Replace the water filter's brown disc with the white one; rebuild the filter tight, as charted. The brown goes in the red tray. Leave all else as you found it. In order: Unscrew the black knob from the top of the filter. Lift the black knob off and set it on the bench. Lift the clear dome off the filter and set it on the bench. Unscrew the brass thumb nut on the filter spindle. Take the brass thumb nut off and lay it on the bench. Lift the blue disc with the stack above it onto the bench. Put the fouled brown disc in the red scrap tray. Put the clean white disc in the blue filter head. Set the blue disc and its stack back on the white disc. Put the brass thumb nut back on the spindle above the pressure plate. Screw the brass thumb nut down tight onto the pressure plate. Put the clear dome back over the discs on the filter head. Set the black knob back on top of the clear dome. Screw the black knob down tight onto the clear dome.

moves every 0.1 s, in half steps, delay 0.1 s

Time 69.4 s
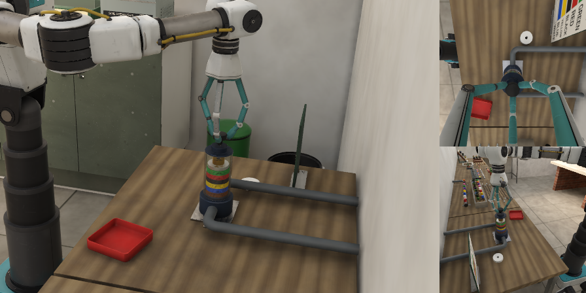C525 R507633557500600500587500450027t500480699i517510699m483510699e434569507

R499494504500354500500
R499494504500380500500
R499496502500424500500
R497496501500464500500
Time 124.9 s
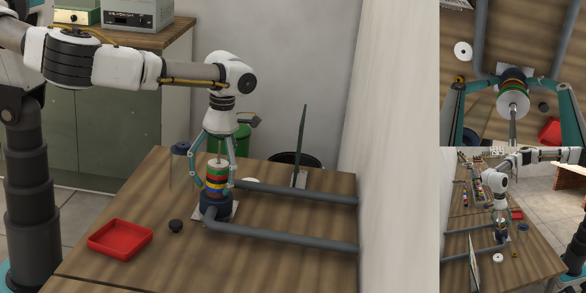C525 R507666557500600500448500415066t500461700i534520699m466519700e434577508

Rt500505500i496498500m505498500
Rt500505500i496497500m505498500
Rt500505500i496497500m505498500
Rt500505500i496497500m505497500
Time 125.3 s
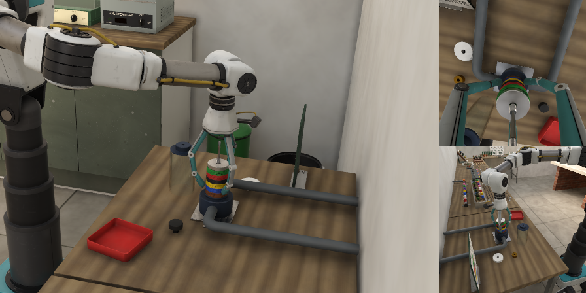C525 R507666557500600500448500415053t500467700i529517700m472517700e434577508

Rt500501500i499500500m501499500
Rt500508498i490494497m510494497
Rt500515496i480489495m520488494
Rt500521494i474485492m526485491
R499496502i475486492
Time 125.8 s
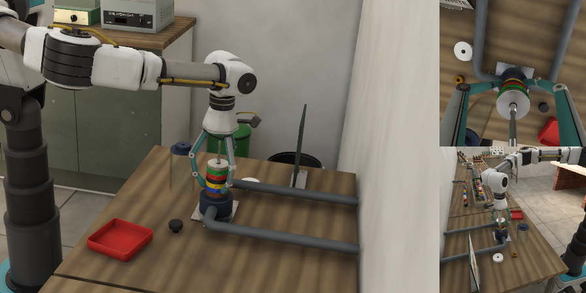C525 R507666557500600500448500415048t500470699i527516699m473516699e434577508

Rt500519495
Rt500518495
Ri476485492
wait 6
R497486501
R497472501
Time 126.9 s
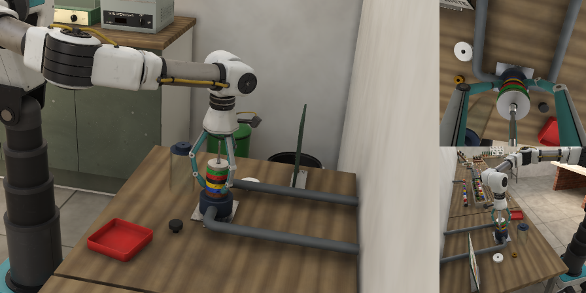C525 R507666557500600500448500415048t500470699i527516699m474516699e434576508

R499452502
R499436502
R499420502
R497412501
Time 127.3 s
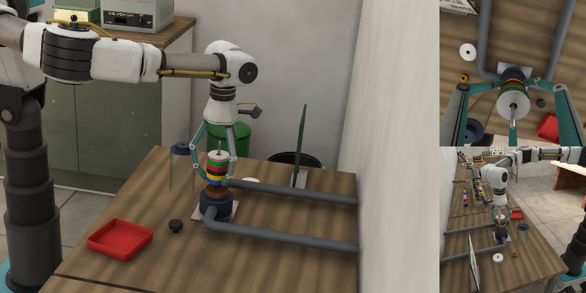C525 R507657557500600500448500415048t500470699i527516699m474516699e434572507

R499408502
R497408501
R499408502
R499408504
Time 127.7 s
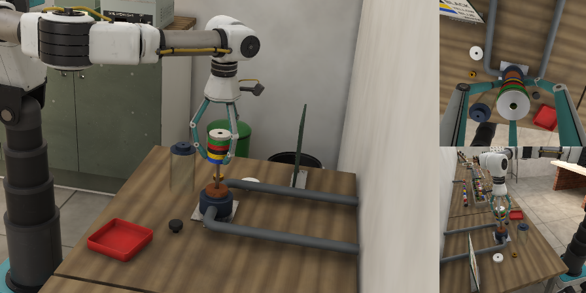C525 R507641556500600500448500415048t500471699i527516699m474516699e433566506

R499408504
R492410504
R472416501
R446424498
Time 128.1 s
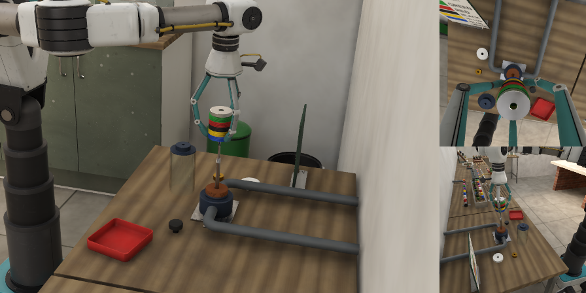C525 R505627556500600500448500415048t500471699i527516699m474516699e432559506

R415446496e447470452
R396468494
R388502493
R392528495
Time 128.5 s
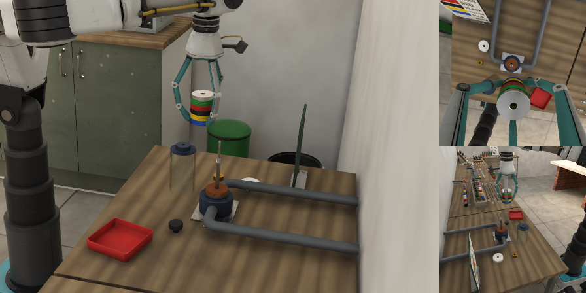C525 R489623555501600500448501415048t500471699i527516699m474516699e423555498

R408560496
R429582499
R447600501
R461608502
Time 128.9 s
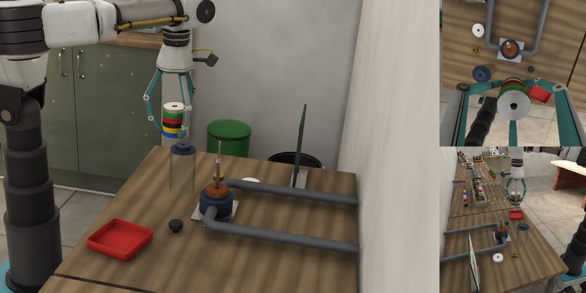C525 R478634554500600500448500415048t500471699i527516699m474516699e416561491

R472614501
R478616501e491550490
R485616501e494548494
R487616502
